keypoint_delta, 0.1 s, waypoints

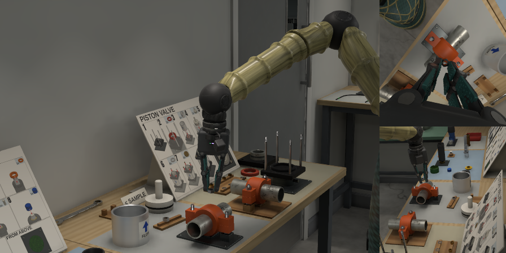R 49 534 1586, -5 100 1, -99 -5 12, 16. Camera 683, 0 23 97, 100 2 0

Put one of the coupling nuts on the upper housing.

R533509466495499495527503498
